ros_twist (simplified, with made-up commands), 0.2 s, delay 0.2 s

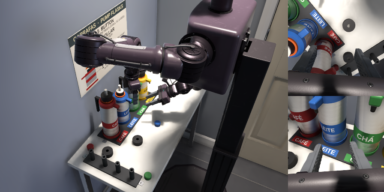R 351 -59 146, 78 40 -49, 46 -89 0, 50. L 363 81 281, 0 0 -100, -72 69 0, 69. Base. Camera -117 863 1111, 35 -65 -67, -88 -47 0

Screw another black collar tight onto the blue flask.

right_twist: {linear: {x: 0.000, y: 0.000, z: 0.000}, angular: {x: 0.00, y: 0.00, z: 0.00}}
right_gripper: {position: 0.050}
left_twist: {linear: {x: -0.030, y: 0.163, z: -0.152}, angular: {x: -0.01, y: 0.00, z: 0.71}}
left_gripper: {position: 0.069}
cmd_vel: {linear: {x: 0.000, y: 0.000}, angular: {z: 0.00}}
